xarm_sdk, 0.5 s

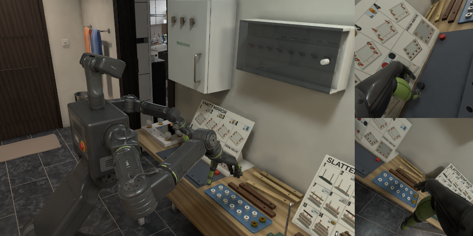R 322 -443 207, -1 0 -100, 100 -1 -1, 96, tips 15 -12 123, 21 106 124, 4 106 125, -13 107 122, -28 104 102. L 534 30 50, -1 0 -100, -81 59 1, 19, tips 15 -23 125, 15 -70 125, 7 -44 74, -10 -40 66, -21 -39 60. Base. Camera -329 -1118 831, 51 77 -38, 83 -56 0
right.set_servo_cartesian([321.6, -442.6, 207.1, -179.3, -0.3, 89.5])
right.set_gripper_position(850)
right.move_thumb(15.0, -12.0, 123.1)
right.move_index(21.1, 105.7, 124.2)
right.move_middle(4.0, 106.2, 125.3)
right.move_ring(-12.5, 106.7, 121.6)
right.move_little(-28.2, 104.4, 102.2)
left.set_servo_cartesian([534.4, 30.2, 49.6, 179.6, -0.2, -126.2])
left.set_gripper_position(164)
left.move_thumb(15.1, -23.5, 124.7)
left.move_index(15.3, -70.0, 125.3)
left.move_middle(6.6, -44.1, 74.0)
left.move_ring(-9.6, -40.1, 66.1)
left.move_little(-21.3, -39.1, 59.8)
base.move(0.0, 0.0, 0.0)

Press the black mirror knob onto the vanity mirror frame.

right.set_servo_cartesian([321.7, -442.7, 207.0, -179.3, -0.2, 89.5])
right.move_thumb(14.9, -11.9, 123.1)
left.set_servo_cartesian([534.8, 31.8, 46.2, 179.5, -0.2, -126.2])
left.move_thumb(15.3, -23.5, 124.8)
left.move_index(15.2, -70.2, 125.4)
left.move_middle(6.6, -44.1, 74.1)
left.move_ring(-9.6, -40.1, 65.4)
left.move_little(-20.6, -38.9, 59.4)
base.move(-0.2, 0.1, 0.0)
